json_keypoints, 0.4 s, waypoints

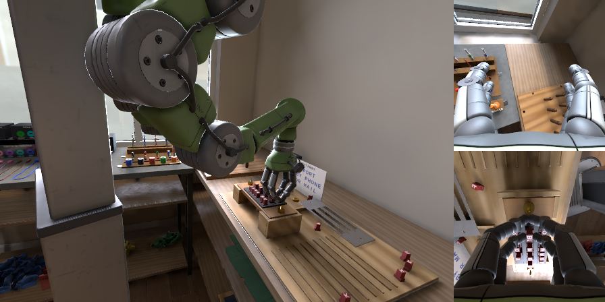R 377 -156 118, 0 0 -100, -94 34 0, 0, tips 18 -7 146, 18 6 146, -18 12 147, -18 -12 147. L 499 572 352, 59 52 -62, 78 -57 26, 126, tips 18 74 147, 18 -74 147, -18 -74 147, -18 74 147. Base. Camera -149 -495 425, 64 72 -27, 75 -66 5
{"right": {"points": [376.7, -156.8, 237.6, 386.3, -159.8, 117.6, 367.5, -153.0, 117.6], "thumb": [18.4, -7.5, 145.7], "index": [18.4, 5.7, 145.8], "middle": [-18.4, 12.0, 147.3], "ring": [-18.4, -12.1, 147.4]}, "left": {"points": [428.0, 509.5, 425.9, 555.4, 530.2, 370.6, 441.7, 613.9, 333.0], "thumb": [18.4, 74.0, 146.6], "index": [18.4, -74.1, 146.5], "middle": [-18.4, -74.1, 146.5], "ring": [-18.4, 74.1, 146.5]}, "base": [0.0, 0.0, 0.000]}

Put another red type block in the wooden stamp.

{"right": {"points": [376.1, -158.1, 227.2, 385.6, -160.7, 107.2, 366.8, -153.9, 107.2], "thumb": [18.4, -5.6, 144.9], "index": [18.4, 2.5, 144.4], "middle": [-18.4, 4.6, 144.7], "ring": [-18.4, -4.6, 144.9]}, "left": {"points": [427.9, 509.4, 425.8, 555.4, 530.3, 370.5, 441.7, 614.0, 333.1]}}
